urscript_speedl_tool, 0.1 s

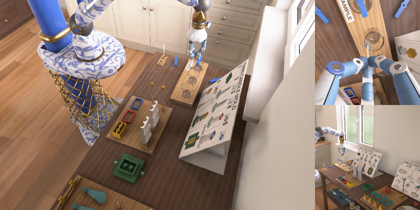R 176 657 850, 0 100 0, 32 0 -95, 0, tips 0 -7 146, 7 4 146, -6 3 146. Base. Camera 849, 0 78 63, 100 0 0

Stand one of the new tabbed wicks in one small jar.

speedl(in_tool([0.021, 0.046, 0.027, 0.00, 0.00, 0.00]), a=5)
rq_move(255)
set_thumb([0.000, 0.000, 0.000])
set_index([0.000, 0.000, 0.000])
set_middle([0.000, 0.000, 0.000])
set_base([0.000, 0.000, 0.00])
